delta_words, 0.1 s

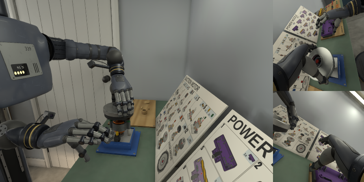R -110 246 313, 77 64 2, 64 -76 -11, 96, tips 15 -12 123, 21 106 124, 4 106 125, -13 107 122, -28 104 102. L -80 218 509, -4 100 -2, -37 1 93, 96, tips 15 21 119, 22 -114 120, 4 -114 122, -13 -111 119, -28 -104 102. Base. Camera 372, 0 28 96, 100 1 0

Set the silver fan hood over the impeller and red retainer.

R right 0t500500500i500500500m500500500r500500500l500500500 L down 3 tipaway 0t499490502i500510504m500507501r500507502 B500500500
